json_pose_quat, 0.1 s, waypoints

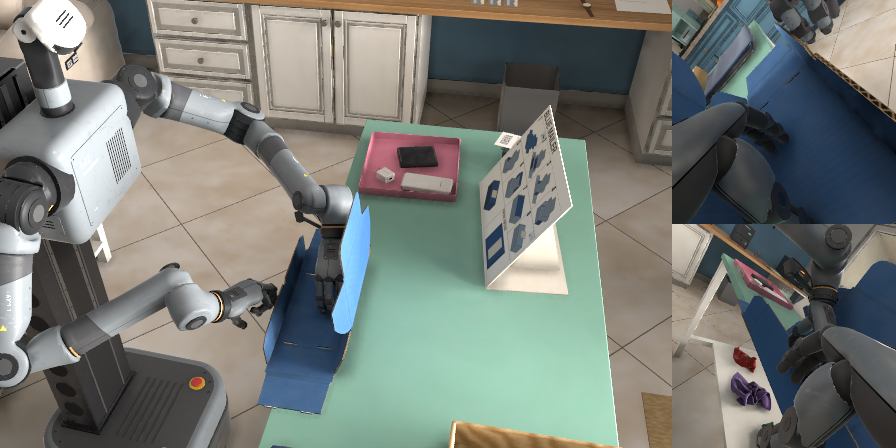R 453 -71 837, 16 31 -94, 51 79 34, 60, tips 17 8 124, 27 85 125, 6 85 125, -13 41 67. L 592 56 798, 12 -1 -99, -9 100 -2, 82, tips 17 3 124, 28 -95 125, 6 -95 125, -13 -40 67. Base. Camera 913 -1076 1985, -20 74 -64, 97 25 -2
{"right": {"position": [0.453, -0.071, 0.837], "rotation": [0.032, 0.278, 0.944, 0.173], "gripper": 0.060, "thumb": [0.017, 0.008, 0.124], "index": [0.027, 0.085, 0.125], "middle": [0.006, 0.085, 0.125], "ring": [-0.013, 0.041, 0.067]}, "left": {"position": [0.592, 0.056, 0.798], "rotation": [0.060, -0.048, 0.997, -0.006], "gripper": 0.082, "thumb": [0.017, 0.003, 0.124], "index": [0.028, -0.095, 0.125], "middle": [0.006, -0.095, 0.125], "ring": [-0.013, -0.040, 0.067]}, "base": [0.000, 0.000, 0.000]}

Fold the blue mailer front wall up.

{"right": {"position": [0.433, -0.097, 0.841], "rotation": [-0.017, 0.315, 0.930, 0.186], "gripper": 0.061, "thumb": [0.016, 0.008, 0.124], "middle": [0.006, 0.085, 0.124], "ring": [-0.013, 0.040, 0.068]}, "left": {"position": [0.590, 0.060, 0.780], "rotation": [0.133, -0.048, 0.990, -0.015], "gripper": 0.066, "thumb": [0.017, -0.005, 0.125], "index": [0.028, -0.092, 0.125], "middle": [0.006, -0.093, 0.125]}, "base": [0.000, 0.000, 0.001]}
